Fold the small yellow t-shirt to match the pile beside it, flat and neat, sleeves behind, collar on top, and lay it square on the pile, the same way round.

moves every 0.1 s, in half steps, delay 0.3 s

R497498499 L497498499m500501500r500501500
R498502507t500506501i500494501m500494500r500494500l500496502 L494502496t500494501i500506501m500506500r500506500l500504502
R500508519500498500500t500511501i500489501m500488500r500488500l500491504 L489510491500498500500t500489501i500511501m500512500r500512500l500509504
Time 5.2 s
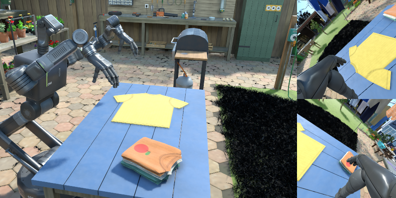C525 R455604521500600500595500469096t515488623i521606624m504606625r487607622l472604602e371594495 L467605659500600500405500531096t515512623i521394624m504394625r487393622l472396602e418600727

R500516530t500511501i500488501m500488500r500488500 L485518488t500488501i500512501m500512500r500512500
R501518534500498500500t500512500i500488500m500488500r500488500 L485522486500498500500t500487500i500512500m500512500r500512500l500504502
R500522538500498500500t500512500i500489500m500488500r500488500l501494503 L482526483500498500500t500488500i500511500m500512500r500512500l501506503
R501524542500496500500t500512500i500489500m500488500r500488500l501490503 L481528481500496500500t500488500i500511500m500512500r500512500l501510503
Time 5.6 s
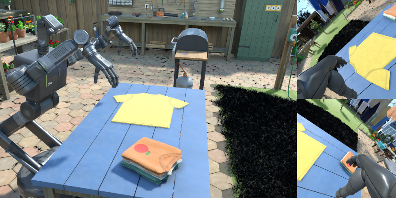C525 R455605523500600500595500470086t515496624i521597626m504598625r488598622l472598605e372594495 L466606657500600500405500530086t515504624i521403626m504403625r488402622l472402605e418600727

R502528544t500513500i500489500m500488500r500488500l501485502 L478532480500496500500t500487500i500511500m500512500r500512500l500515502
R501532546500496500500t500511500i500489500m500488500r500488500l500486501 L478536478500496500500t500489500i500511500m500512500r500512500l500514501
R502536548500496500500t500509500i500495500m500495500r500495500l500489500 L478538480500496500500t500491500i500505500m500505500r500505500l500511500
R502538548502496499500t500502500i500495500m500495500r500495500l500495500 L478540478500496500500t500498500i500505500m500505500r500505500l500505500
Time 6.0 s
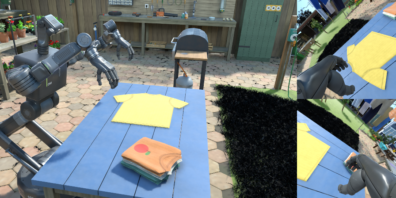C525 R456610532500600500596500472057t515510624i521583626m504583625r488583622l473588609e374596496 L463612654500600500404500528057t515489624i521417626m504417625r488417622l473412609e419601727

R503542547502496499500t500502500l500497500 L478542478500496500500t500498500l500503500
R503544546500494500500t500502500m500498500 L480546477500496500500t500498500i500504500r500502500
R502546544500494500500t501512498i500493499m500497499 L480548479500494500500t501489498i500507499m500504499
R502548544t500502500i500498500m500499500 L481550481t500498500i500502500m500501500
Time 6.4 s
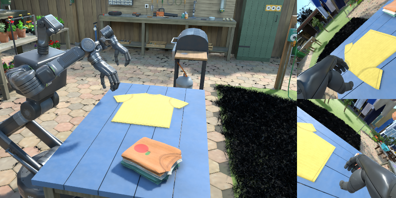C525 R456618542500600500597500474039t515519624i521574626m504574625r488574622l473575609e378599498 L459621650500600500403500525039t515480624i521426626m504426625r488426622l473425609e419603727

R503550539499496498500t500499500i500501500 L483550482500496500500t500502500i500498500m500499500e504506499
R502554537499494498500 L485550482500494500500
R503552533 L486548484i500498500m500499500
R503552528502496499500 L489550485500496500500
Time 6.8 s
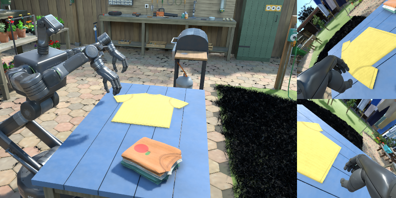C525 R457629551500600500597500477030t515525624i521569625m504571625r488572622l473574609e382602500 L455632645500600500402500522029t516474624i521431625m504429625r488427622l472425609e421606726

R504552524500496500500 L491550486500496500500
R503550522500496500500 L492548488500496500500
R502550518500496500500 L492546490
R503548516 L495544491
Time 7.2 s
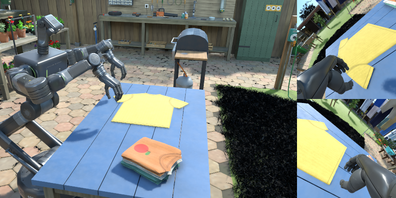C525 R459640558500600500598500481035t515522624i521572625m504572625r488572622l473574609e385608502 L453643642500600500402500519036t515479624i521428625m504428625r488427622l472425609e422608725

R502546512 L495542491
R501546510 L496540493
R501542508 L496536495
R500540506 L496532495
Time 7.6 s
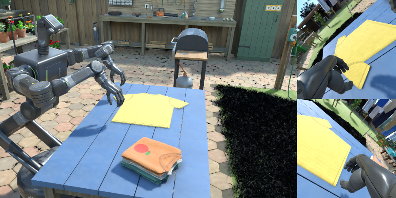C525 R460651562500600500599500483035t515522624i521572625m504572625r488572622l473574609e387613503 L453653640500600500402500517036t515479624i521428625m504428625r488427622l472425609e424612723

R499534504 L497528497
R499530503 L497526497
R499520503 L497516499
L497506499
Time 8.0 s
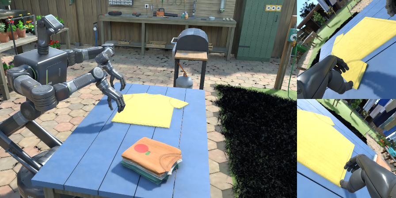C525 R460660564500600500599500483035t515522624i521572625m504572625r488572622l473574609e388618504 L452661639500600500402500517036t515479624i521428625m504428625r488427622l472425609e425615723

hold
hold
hold
hold
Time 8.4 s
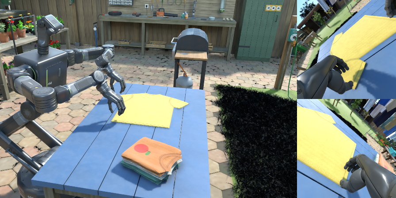C525 R460664564500600500599500483035t515522624i521572625m504572625r488572622l473574609e388620504 L452664639500600500402500517036t515479624i521428625m504428625r488427622l472425609e425617723

L497496499
R497496497 L497494499
Le501492497
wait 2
L497500499
R497504499 L498506501
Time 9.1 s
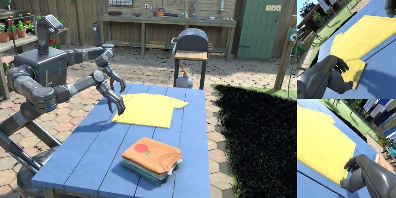C525 R460664564500600500599500483035t515522624i521572625m504572625r488572622l473574609e388620504 L452664639500600500402500517036t515479624i521428625m504428625r488427622l472425609e425616723

R500514500 L498512501
R502522499 L499518503
R502524499 L501522502499498498500
R502522499 L501522504
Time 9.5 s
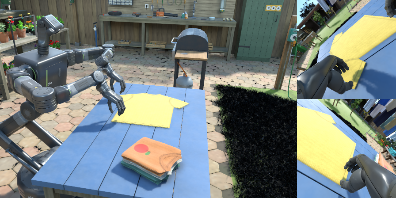C525 R460665564500600500599500483035t515522624i521572625m504572625r488572622l473574609e388620504 L452665639500600500402500517036t515479624i521428625m504428625r488427622l472425609e425616723

R500518500 L499516503
L498508501
hold
R499498498
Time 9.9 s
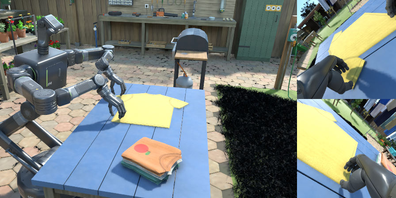C525 R461670564500600500599500483035t515522624i521572625m504572625r488572622l473574609e388623505 L452670640500600500401500517036t515479624i521428625m504428625r488427622l472425609e424619723

hold
hold
R497500499
R497502499 L498500501
R497504499 L497504499
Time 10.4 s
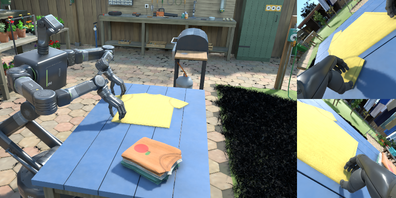C525 R461671564500600500599500483035t515522624i521572625m504572625r488572622l473574609e388623505 L452670640500600500401500517036t515479624i521428625m504428625r488427622l472425609e424619723

R497504499 L497506499
R497504499 L497504499
R497504499 L498504501
R498506501 L498504501
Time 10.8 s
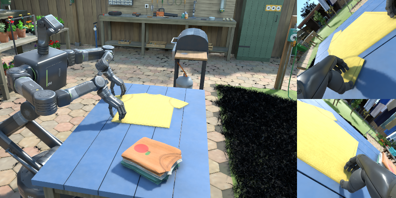C525 R461672564500600500599500483035t515522624i521572625m504572625r488572622l473574609e388624505 L452672640500600500401500517036t515479624i521428625m504428625r488427622l472425609e424619723

R498506501 L497504499
R498506501 L499506498
R497506499 L499506498
Rm500501500 L497506499
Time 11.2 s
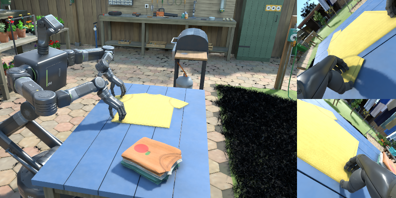C525 R461673564500600500599500483035t515522624i521572625m504572625r488572622l473574609e388625505 L452673640501600500401501517036t515479624i521428625m504428625r488427622l472425609e424620723

R497506499501500502500 Lt500499500
hold
Rt500499500
hold
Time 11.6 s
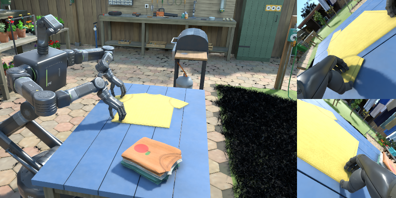C525 R461673564501600500599499483035t515522624i521572625m504572625r488572622l473574609e388625505 L452673640501600500401501517036t515479624i521428625m504428625r488427622l472425609e424620723

hold
Rm500501501 Lt500499501
Rt500503500i500497500m500498500r500496500l500497500 Lt500497500i500503500m500503500r500503500l500503500
R500506500t500504500i500495500m500496500r500495500l500495500 L500504500t500495500i500505500m500504500r500505500l500505500
R502506499t500504500m500496500r500495500 L504504499t500495500m500504500r500505500
R502506499t500504500i500495500m500496500r500495500l500495500 L504502499t500495500i500505500m500504500r500505500l500505500
R502506499t500504500i500495500m500496500r500495500l500495500 L504502499t500495500i500505500m500504500r500505500l500505500
R502506499i500495500m500496500r500495500l500495500 L504504499t501495500i500505500m500504500r500505500l500505500
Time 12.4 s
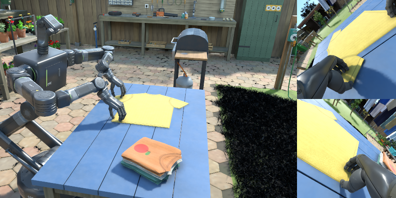C525 R462673564501600500598499483031t515523624i521570625m504570625r488569622l472572609e388625505 L453673639500600500401500517033t515478624i521430625m504430625r488430622l472428609e425620723

R502504499t500504500i500495500m500496500r500495500l500495500 L504504499t501494500i500505500m500504500r500505500l500505500
R501506497t500504500i500495500m500496500r500495500l500495500 L504502499t501494500i500506500m500504501r500505500l500506500
R502506499t500504500i500495500m500496500r500494500l500495500 L504504499t501494500i500506500m500504501r500505500l500506500
R502506499t500504500i500495500m500496500r500494500l500494500 L504504499t500494500i500506500m500505500r500505500l500506500
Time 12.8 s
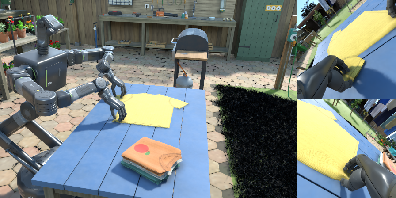C525 R463673564501600500598499483022t515528624i521565625m504565625r488563622l472566609e388625505 L454673639500600500401500517023t514474625i521436626m504435625r488436622l472434609e425620723

R502506499t500504500i500495500m500496501r500494500l500494500 L504504499t500494500i500506500m500506500r500505500l500506500
R502506499t500504500i500495500m500496501r500494500l500494500 L504504499t500493500i500507500m500506500r500505500l500506500
R502506499t500504500i500494500m500496500r500494500l500494500 L502504499t500493499i500507499m500505500r500505500l501506500
Rt500505500i500494500m500495500r500494500l501494500 Lt500493499i500508498m500506499r500505500l501506500
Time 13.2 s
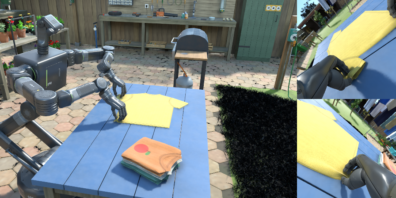C525 R464673563501600500598499483013t515532624i521560625m504560625r488556622l472559609e389625506 L455673639501600500401501517012t515469625i521442626m504441626r488442622l472441609e425620723

Rt500505500i500494500m500495500 Lt500493499m500506499r500506500
R496506499t499506500i500494499m500495500 L498502501t500498500m500505500
Rt499507499i500494498m500495499 Lt500496499i500503499m500501500
Rt499503499i500496499m500494500 L498504501t502478492i498512495m500505497
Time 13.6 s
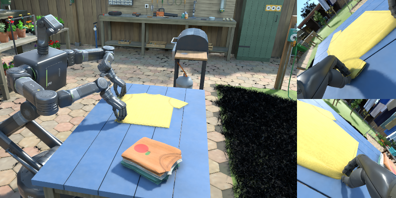C525 R465673563501600500598499483003t516536625i521554626m504555625r487549622l472552610e389625506 L456673639501600500401501517000t515463625i521449626m504447625r488449622l472449610e425620722

Rt501514495i499491496m500497498 Lt505463482i497520491m501509495
Rt503530487i498483493m501493496 Lt507455473i497526486m501511493
Rt506544476i497475487m501490493 Lt507456474
Rt506545474i496474486m501489493 Lm500512493
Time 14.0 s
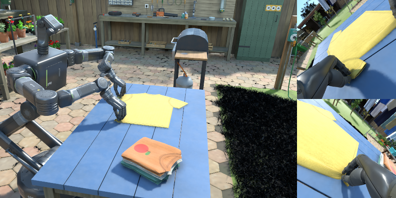C525 R465673563500600500599500483000t515536626i521552626m504551626r487547622l473549609e389625506 L456673639501600500401501517000t515462625i521449626m504450625r488453622l473451610e425620722

R497504499
hold
hold
R497500497501500502500m503488494 L499494498501500502500
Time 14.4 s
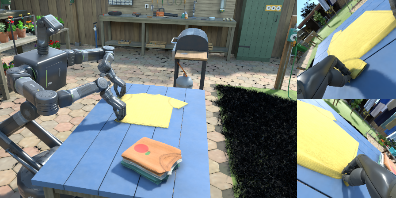C525 R465673563500600500599500483000t514539625i522551626m503550625r487547622l473549609e389625506 L456673639501600500401501517000t515460625i522450626m506450625r488453622l473451610e425620722

R497496497501500504500 L499486498501500504500
R499492496501500504500 L503476497501502504500
R499488496501500504500 L503468497501502504500
R499484498501500504500 L505464496501500504500
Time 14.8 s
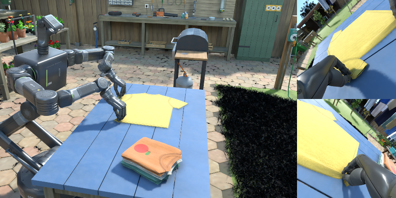C525 R465673563499600500599501483000t514540624i522551626m504551625r487547622l473549609e389625506 L456673639499600500401499517000t515460625i522450626m506449625r488453622l473451610e425620722

R501482497499500504500 L508464497502500506500
R501482497500500506500 L511466496
R503484497 L513470496499500504500
R502488499501500504500 L513476496499500504500
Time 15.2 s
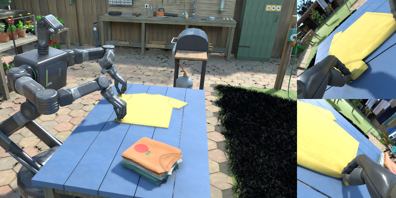C525 R465671563496600501598504483000t514541624i522551626m505551625r487547622l473549609e390623506 L458667638496600501402496517000t515460625i522450626m506449625r488453622l473451610e426618722

R502490499 L509480497
L504488499
hold
hold
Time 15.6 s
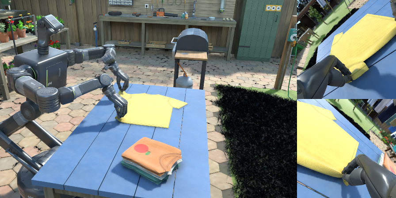C525 R466668563493600501598507483000t514541624i522551626m505551626r487547622l473549609e391621507 L461661638493600501402493517000t515460625i522450626m506449625r488453622l473451610e427616721

hold
R497498499
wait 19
L499496498
R500494500501500502500 L506488498501500502500
R504490499501500504500 L512478498501500504500
R506488498501500504500 L518472496502500506500
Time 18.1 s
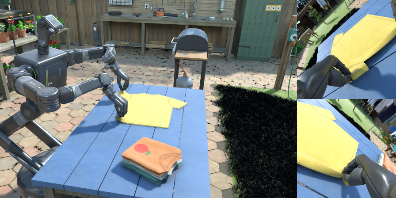C525 R466668563493600501598507483000t514541624i522551626m505551626r487547622l473549609e391621507 L461660638493600501402493517000t515460625i522450626m506449625r488453622l473451610e427615720

R505490496501500504500 L520470495502500506500
R506488498502500506500 L523468494502500506500
R508488497502500506500 L529468492502500506500e513480481
R510490499501498508500 L535472492503498508500
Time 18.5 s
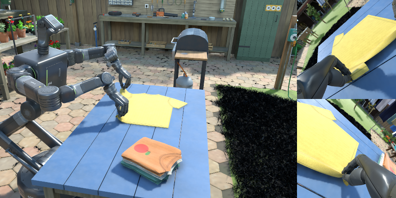C525 R467667563490600502598510483000t514541624i522551626m505551626r487547622l473549609e392620508 L464656638490599502402490517000t515460625i522450626m506449625r488453622l473451610e428614719

R509490497501500508500 L539476491503498508500
R511490496503500508500 L545478491503500508500
R511492496503500508500 L551480489501500508500
R513494496501500508500 L555484488500500506500
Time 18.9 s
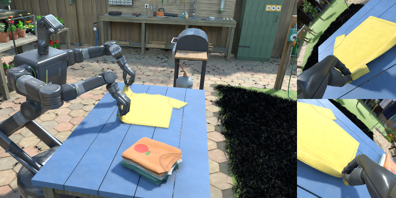C525 R469665562485599503597515484000t514541624i522551626m505551626r487547622l473549609e393619510 L471651636485599503403484516000t515460625i522450626m506449625r488453622l473451610e431610715

R513496496501500508500 L557490489502500506500
R514498497503500508500 L557496489503500508500
R513500496503500508500 L557502487503500508500
R515502495501500508500 L555506488502500506500
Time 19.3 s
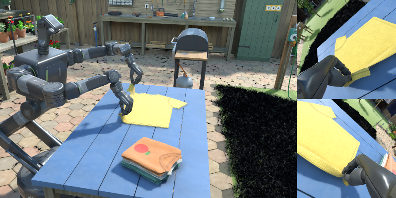C525 R472664562479598504596521484000t514541624i522551626m505551626r487547622l473549609e396618513 L482647634479598504404478516000t515460625i522450626m506449625r488453622l473451610e435609708

R515502495501500508500 L553510488500500506500e517498456
R514504497501500508500 L547514490500500506500
R512504498503500508500 L544514492502500506500
R509504497503500508500 L539518491502500506500
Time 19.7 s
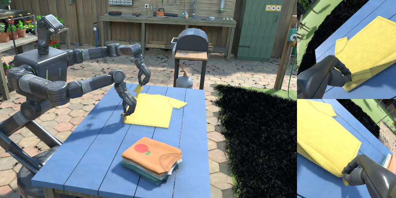C525 R476664561472596505595528484000t514541624i522551626m505551626r487547622l473549609e399617519 L496649632472596505406471516000t515460625i522450626m506449625r488453622l473451610e440609697

R509504495500500506500 L535520492502500506500
R508504497500500506500 L529522492502500506500
R506504498 L523524494502500506500
R504504499501500504500 L520522495
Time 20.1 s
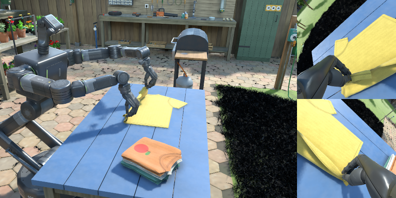C525 R478665561467594506593533484000t514541624i522551626m505551626r487547622l473549609e401617522 L504652631467594506407467516000t515460625i522450626m506449625r488453622l473451610e443610690

R501504497501500504500 L516518497501498502500
R499500498 L508508497
L500502500500500500500
L497496499
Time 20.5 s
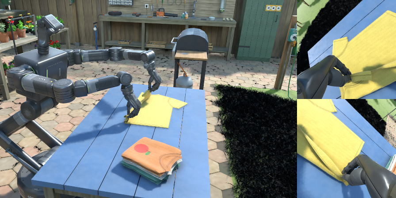C525 R480667561463593506592537484000t514541624i522551626m505551626r487547622l473549609e403618526 L510658630463593506408463515000t515460625i522450626m506449625r488453622l473451610e445612682

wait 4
R497498499
hold
hold
hold
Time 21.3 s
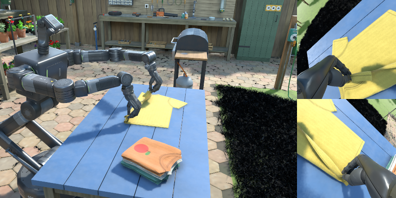C525 R480667560463593507592537484000t514541624i522551626m505551626r487547622l473549609e403618526 L510658630463593506408463515000t515460625i522450626m506449625r488453622l473451610e445612681

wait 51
R497500499501500502500 L498504501501500502500
R497502499 L500510500
R499504498501500502500 L501518497501500504500
R499504498501500502500 L501520497
R497504499499500504500 L499522498501500504500
R497504499499500504500 L498522501
R499504498 L496522501501500504500
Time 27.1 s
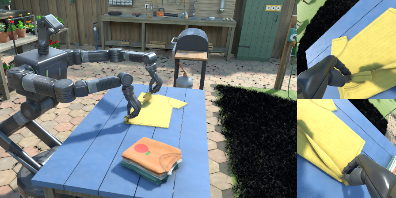C525 R480668560462592507591538485000t514541624i522551626m505552626r487547622l473549609e404618527 L511661630462592507409461515000t515460625i522450626m506449625r488453622l473451610e445613680

R499506498501500502500 L496522499
R497504499501500504500 L495518497
R497502499 L496514499500500500500
hold
